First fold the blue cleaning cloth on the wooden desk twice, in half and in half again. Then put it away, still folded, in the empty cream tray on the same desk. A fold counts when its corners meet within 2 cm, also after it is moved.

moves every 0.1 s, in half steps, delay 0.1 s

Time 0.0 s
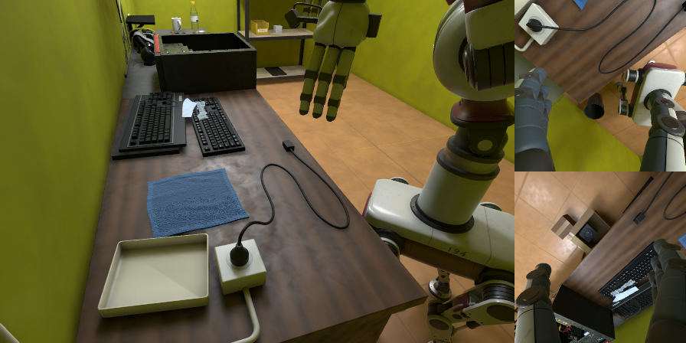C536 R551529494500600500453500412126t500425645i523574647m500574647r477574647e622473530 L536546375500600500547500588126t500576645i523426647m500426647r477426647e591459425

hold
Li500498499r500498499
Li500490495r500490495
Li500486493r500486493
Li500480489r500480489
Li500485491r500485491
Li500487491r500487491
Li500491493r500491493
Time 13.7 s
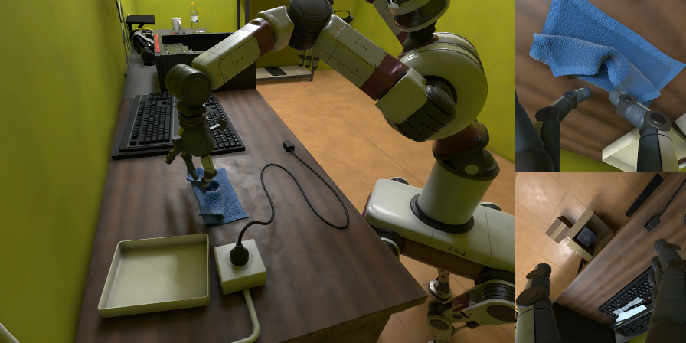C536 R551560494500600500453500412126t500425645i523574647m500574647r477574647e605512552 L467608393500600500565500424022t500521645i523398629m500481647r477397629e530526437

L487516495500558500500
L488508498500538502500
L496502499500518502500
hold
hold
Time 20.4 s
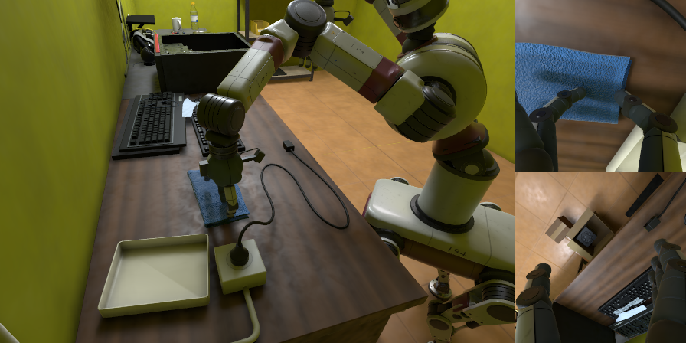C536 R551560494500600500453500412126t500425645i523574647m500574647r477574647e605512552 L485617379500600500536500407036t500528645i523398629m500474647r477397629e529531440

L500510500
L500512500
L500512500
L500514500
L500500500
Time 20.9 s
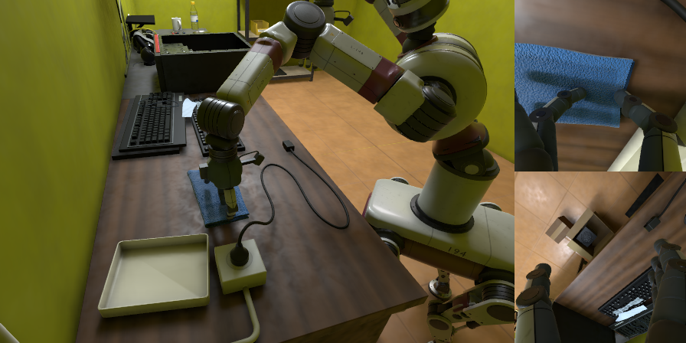C536 R551560494500600500453500412126t500425645i523574647m500574647r477574647e605512552 L485619380500600500536500407035t500528645i523398629m500474646r477397629e528532439

hold
Lt500500501
hold
hold
hold
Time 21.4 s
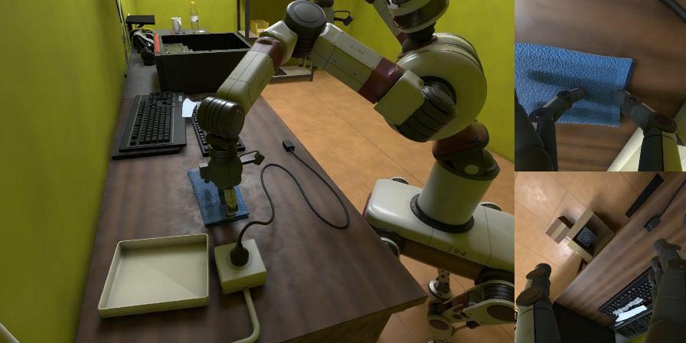C536 R551560494500600500453500412126t500425645i523574647m500574647r477574647e605512552 L485619380500600500536500407035t500527645i523398629m500474646r477397629e528531439

L500502502t500495500m500504500
L497502504498500502500t500494500
L496504507m500505500
L498504510t500494499m500504500
L496504507t500494500m500504501
L496504507m500504501
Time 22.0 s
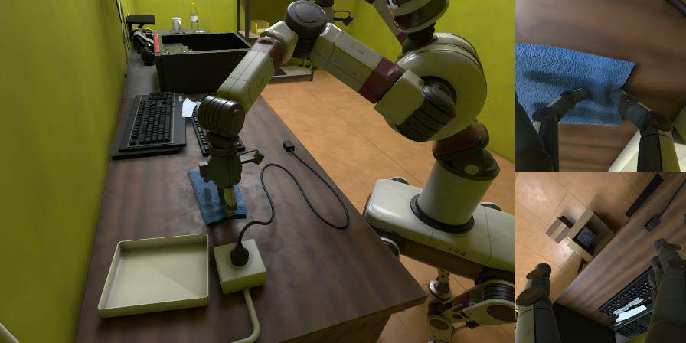C536 R551560494500600500453500412126t500425645i523574647m500574647r477574647e605512552 L485619381499600499536499407023t500521645i523398629m500480646r477397629e529532441

L496504509t500495500m500504500
L496504509t500495500m500504500
L496504509t500495500m500504501
L498504510t500495500m500503501
L498504508t500494500m500503501
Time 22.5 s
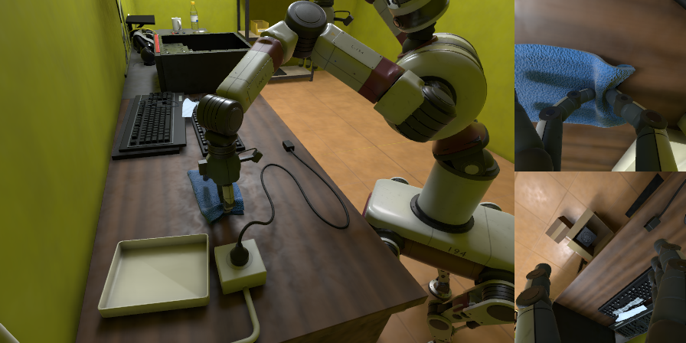C536 R551560494500600500453500412126t500425645i523574647m500574647r477574647e605512552 L484619383499600499536499407011t500516645i523398629m500487646r477397629e529532442

Lm500504501
Lt500499499m500504500
Lm500505500
Lt500490496i500501501m500510495r500502501
Lt500482492i500506505m500521489r500506505
Lt500475488m500530482r500506505
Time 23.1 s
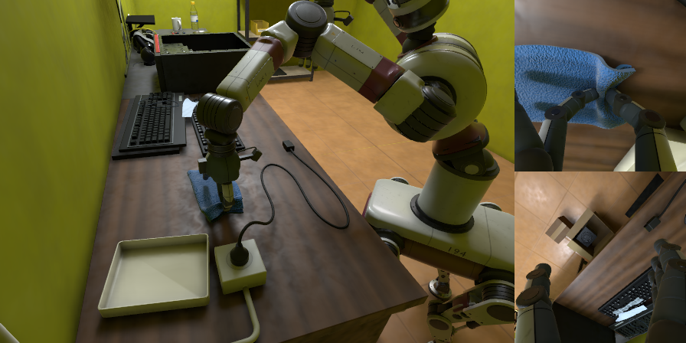C536 R551560494500600500453500412126t500425645i523574647m500574647r477574647e605512552 L484619384499600499536499407006t500515645i523398630m500491646r477399630e530532442

L500504500i500506505r500506505
L497490504i500506505r500506505
L495470513502500498500i500507505r500507505
L490454529i500507505r500507504
L485448542i500506504r500507504
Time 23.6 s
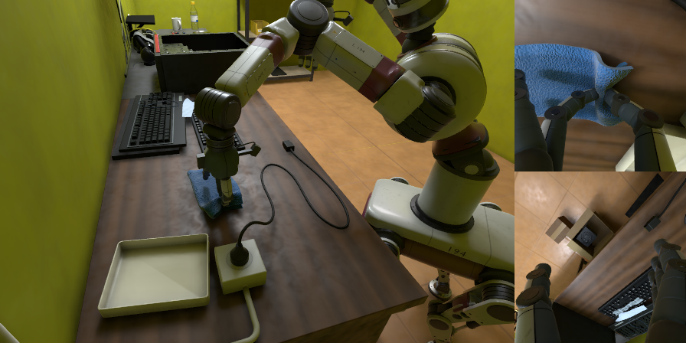C536 R551560494500600500453500412126t500425645i523574647m500574647r477574647e605512552 L483615386500600500536500407004t500513645i523408638m500492646r477408638e531530443

L478458555i500506503r500507504e521496527
L476476564500500498500r500507504e518510532
L473496570i500504502r500507504
L476514564i500505503r500506503
L481524551i500506503
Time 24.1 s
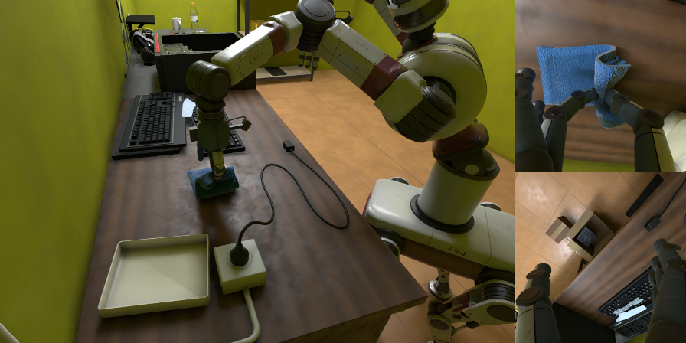C536 R551560494500600500453500412126t500425645i523574647m500574647r477574647e605512552 L476609403501600500536500407004t500513645i523417643m500491646r477420644e536531451

L486528538i500504502r500503501
L491524525
L496512511i500502501
hold
hold
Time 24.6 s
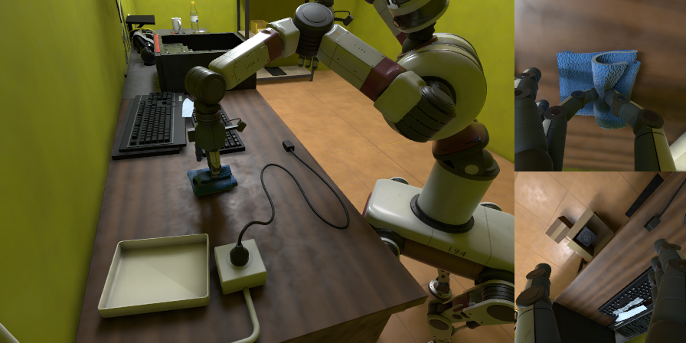C536 R551560494500600500453500412126t500425645i523574647m500574647r477574647e605512552 L474613409501600500536500407004t500513645i523422645m500491646r477423645e537533453

Li500501500
Lt500480491i500499499m500526485r500498499
Lt500494496i500489494m500510494r500490495
Lt500512500i500486492m500488500r500484491
Lt500519500i500482489m500478501r500481488
Lt500521500i500484489m500477501r500484489
Lt500514500m500485500r500489492
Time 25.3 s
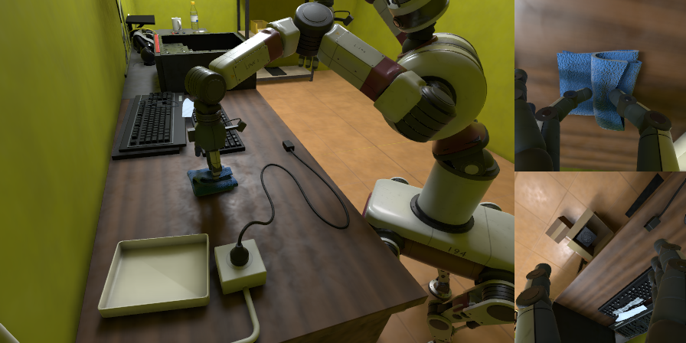C536 R551560494500600500453500412126t500425645i523574647m500574647r477574647e605512552 L474613409500600500536500407029t500524645i523406636m500477647r477405635e537533453

Lt500506500i500494495m500495500
Lt500501500
Li500499499m500501500
hold
L500496500
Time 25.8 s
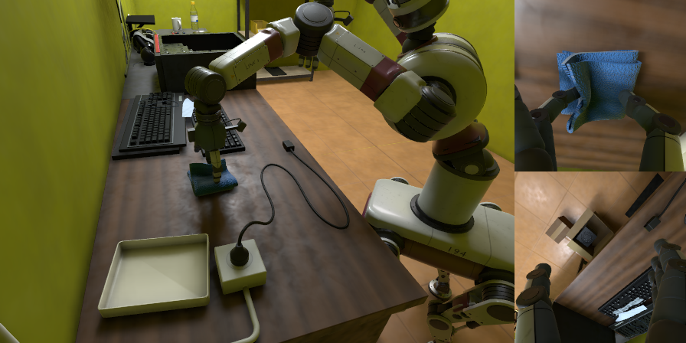C536 R551560494500600500453500412126t500425645i523574647m500574647r477574647e605512552 L474613409500600500536500407047t500533645i523398629m500469647r477397629e537533453

L500486500
L498474500
L496466499e506492501
L494466499
L489470502
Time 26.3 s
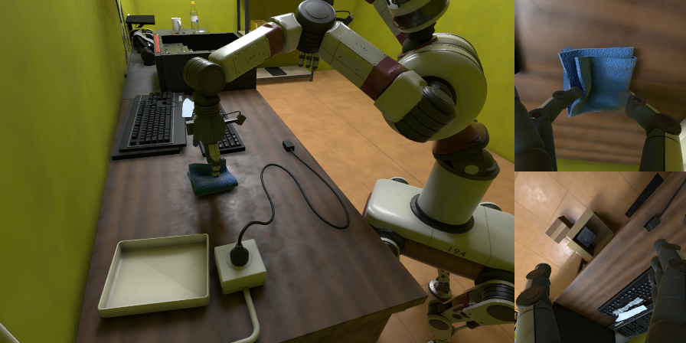C536 R551560494500600500453500412126t500425645i523574647m500574647r477574647e605512552 L473607409500600500536500407047t500533645i523398629m500469646r477397629e537531453

L490476500
hold
hold
hold
hold
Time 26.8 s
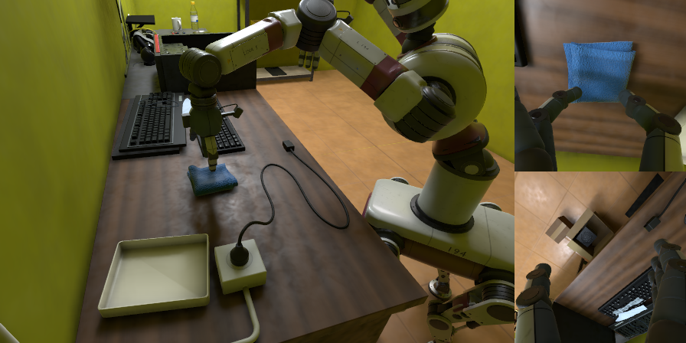C536 R551560494500600500453500412126t500425645i523574647m500574647r477574647e605512552 L472604409500600500536500407047t500533645i523398629m500469646r477397629e537530452

L505516495t500496500m500503500
L511532488t500495500m500505500
L509540488t500495500m500505500
L506538491t500495500m500505500e493516503
L505536495500500502500t500496499i500501500m500505499r500501501e496518507
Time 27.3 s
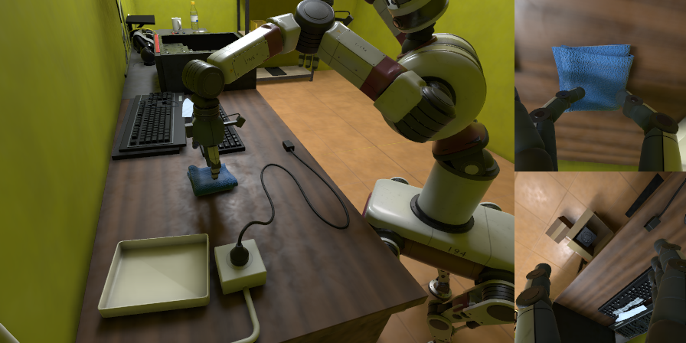C536 R551560494500600500453500412126t500425645i523574647m500574647r477574647e605512552 L474610407500600500536500407038t500529645i523398629m500473646r477397629e536531451

L502530498t500490497i500503503m500515496r500503503
L500518500t500496499i500499500m500505499r500501500
Lt500500501m500497502r500499499
Lm500493502r500498498
hold
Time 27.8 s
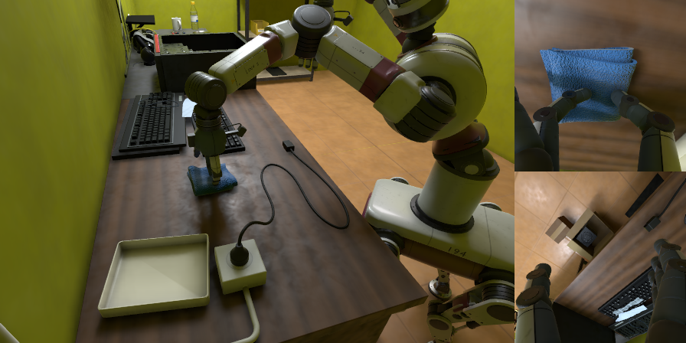C536 R551560494500600500453500412126t500425645i523574647m500574647r477574647e605512552 L474615406500600500536500407027t500524644i523398630m500479646r477398630e535534452

hold
Lt500501500
L500504500
L500510500
L500514500
L500512500
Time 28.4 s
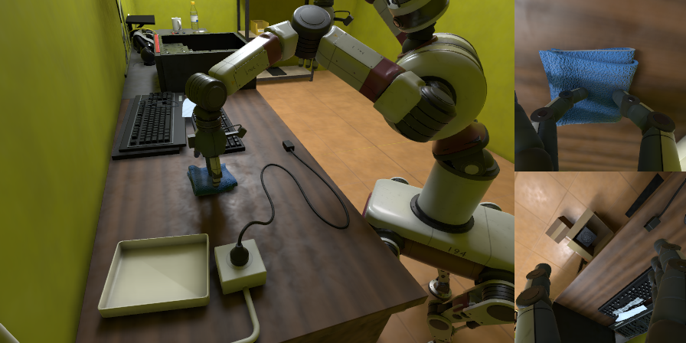C536 R551560494500600500453500412126t500425645i523574647m500574647r477574647e605512552 L474617406500600500536500407030t500525645i523398629m500477646r477397629e535535452

L500512500
L500514500500500498500m500499501
L500500500500500500500
L500498500500500500500
Lt500502501m500498501
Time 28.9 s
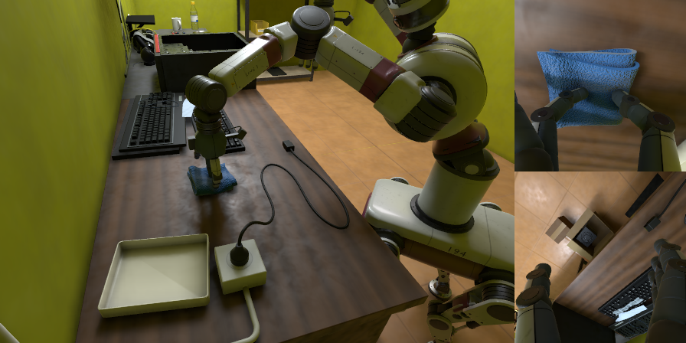C536 R551561494500600500453500412126t500425645i523574647m500574647r477574647e605512552 L474617406500600500536500407030t500525644i523398629m500477646r477397629e535535452

hold
Lt500502501
hold
Lt500498500m500502500
Lt500495500m500505500
hold
Lt500495500m500505500
Lt500495500m500505500
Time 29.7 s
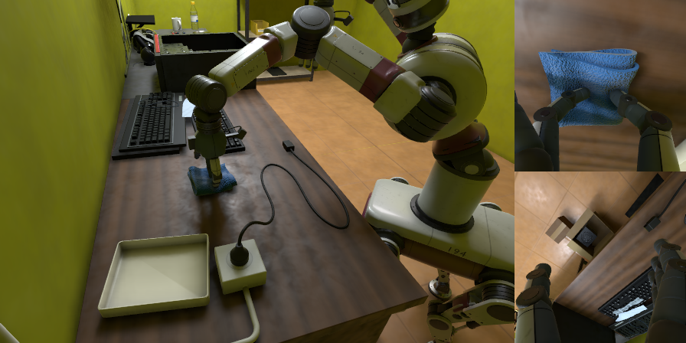C536 R551560494500600500453500412126t500425645i523574647m500574647r477574647e605512552 L474617406500600500536500407023t500521645i523398629m500480647r477397629e535535452

Lt500495500m500505500
L500504500t500495500m500505500
Lt500495500m500506500
Lt500494500m500506500
Lm500507499
Lt500494499m500508499
